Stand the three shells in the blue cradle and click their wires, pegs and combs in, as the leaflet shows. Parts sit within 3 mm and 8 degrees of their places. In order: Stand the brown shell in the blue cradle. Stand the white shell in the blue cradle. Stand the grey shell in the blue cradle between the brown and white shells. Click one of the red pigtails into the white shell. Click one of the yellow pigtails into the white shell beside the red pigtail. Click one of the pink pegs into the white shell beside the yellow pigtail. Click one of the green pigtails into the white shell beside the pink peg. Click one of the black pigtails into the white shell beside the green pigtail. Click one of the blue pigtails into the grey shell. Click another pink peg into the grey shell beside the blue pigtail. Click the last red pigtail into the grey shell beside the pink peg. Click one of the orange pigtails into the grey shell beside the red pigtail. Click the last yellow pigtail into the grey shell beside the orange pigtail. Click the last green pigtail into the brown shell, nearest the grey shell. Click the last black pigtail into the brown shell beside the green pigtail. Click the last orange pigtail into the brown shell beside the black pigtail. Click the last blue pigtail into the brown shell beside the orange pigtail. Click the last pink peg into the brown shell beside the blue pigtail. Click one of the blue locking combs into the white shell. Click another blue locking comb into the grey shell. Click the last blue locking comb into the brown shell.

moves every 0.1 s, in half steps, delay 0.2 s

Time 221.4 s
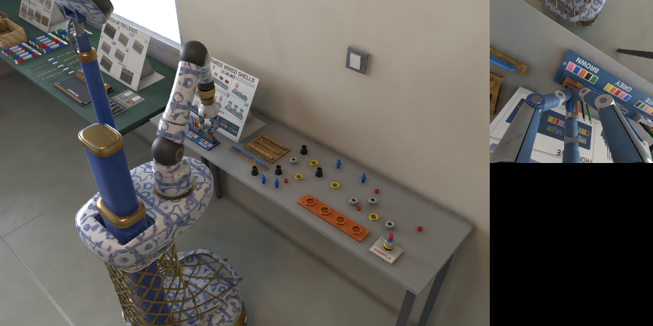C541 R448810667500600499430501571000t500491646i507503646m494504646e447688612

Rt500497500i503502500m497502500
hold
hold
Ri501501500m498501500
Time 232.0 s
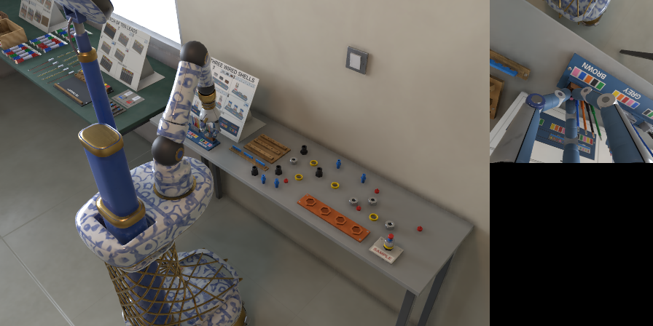C541 R449814665502600499429502571004t500490646i509505645m490505646e447689613

Rt500495500i505503501
Ri503502500
Rt500498500
Rt500499500
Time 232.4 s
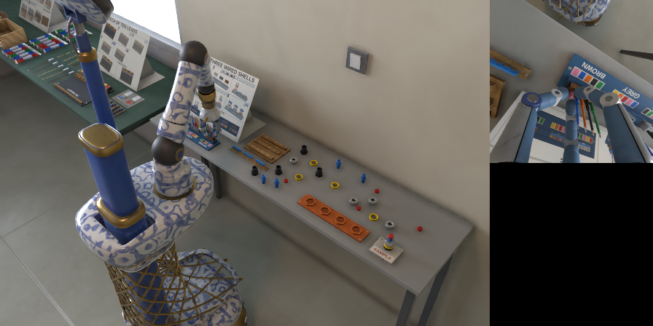C541 R449813665502600499429502571014t500485646i513508646m487507646e447689613

R500498500t500497500i503502500m497502500
R500484500t500491500i508504500m492505500
R500466500t500486500i512507500m488507500
R500446500t500483500i515509500m485509500
R502432499500502500500t500483500i516509500m484509500
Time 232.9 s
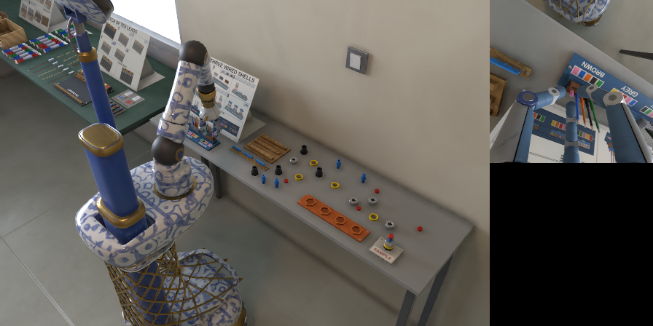C541 R449810665502600499429502571030t500476646i520511646m480511646e447687611

R515426493502506499500t500488500
R529434485502514499500
R556460475504528499500
R580486463509538498500
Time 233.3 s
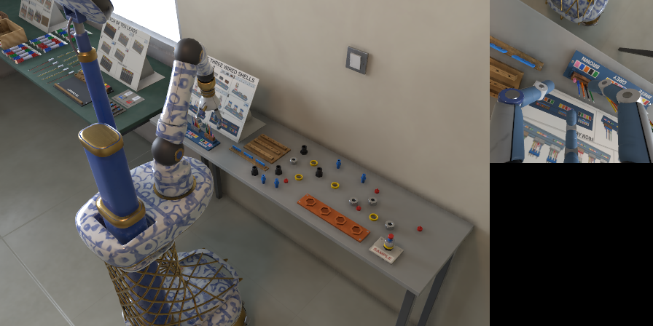C541 R452795664503600500433502574064t500460647i535520646m465520646e444680601

R591500458510544497500
R590504459509544495500
R574518465508538497500
R558534473506530498500
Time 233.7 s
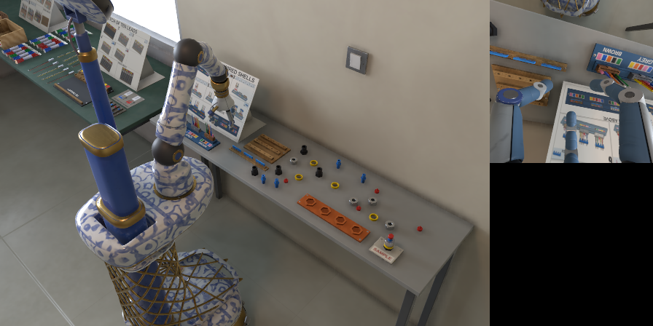C541 R471794656506600506459497591066t500459647i535520646m464520646e446678594

R535550486503518498500
R517558492
R505550496
R499536498
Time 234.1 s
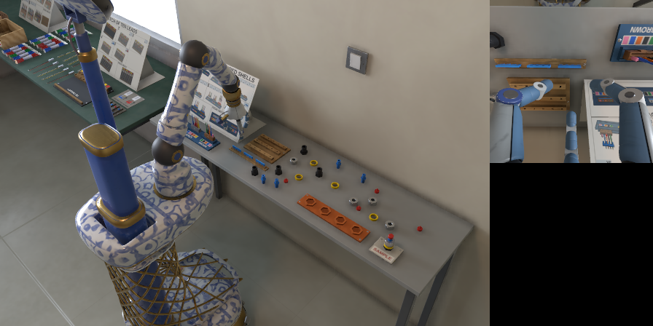C541 R479804652508599508473495596066t500459647i535520646m464520646e451681598

R497518500
hold
hold
hold
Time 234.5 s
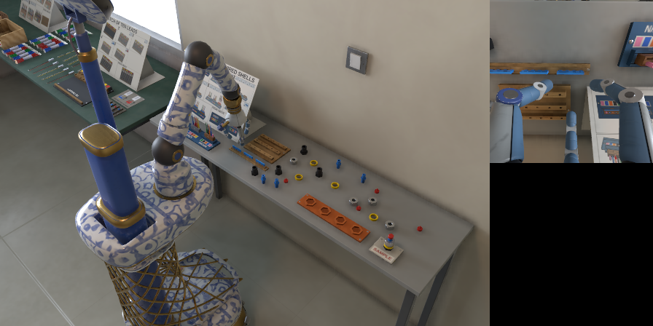C541 R479809652508599508473495596066t500459647i535520646m464520646e453683600

hold
R502514499
R502526499
R502534499
R499534498
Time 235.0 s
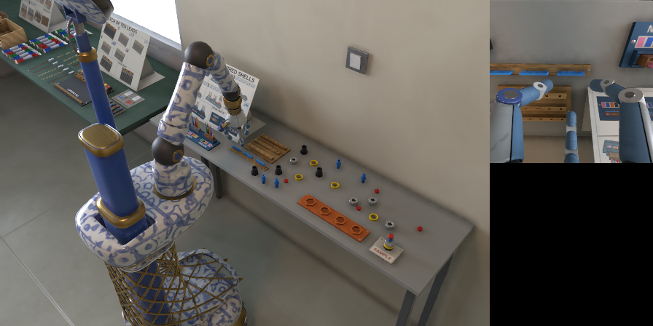C541 R480811651508599508473495596066t500459647i535520646m464520646e454684602

R499532498
R499526498
R500514500
hold
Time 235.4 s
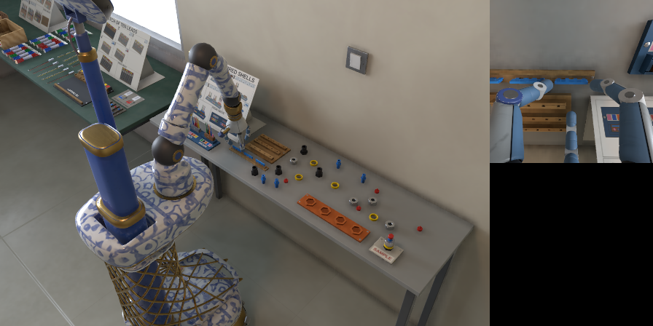C541 R480818651508599508473495596066t500459647i535520646m464520646e456688606

hold
Rt500503500i498499500m502499500
Rt500508500i493496500m507496500
Rt500512500i490495500m510495500
